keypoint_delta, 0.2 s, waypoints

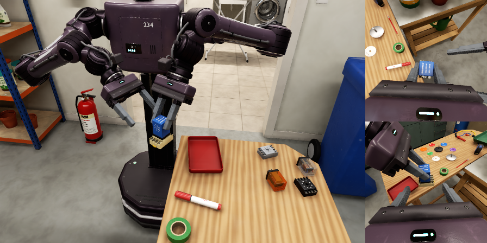R -111 402 603, 65 56 -51, -62 0 -79, 85. L -57 403 564, -35 82 -45, -79 0 61, 34. Camera 607, 0 58 82, 100 0 0

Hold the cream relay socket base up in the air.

R521519483498500497505500504 L500500500528500478473500520
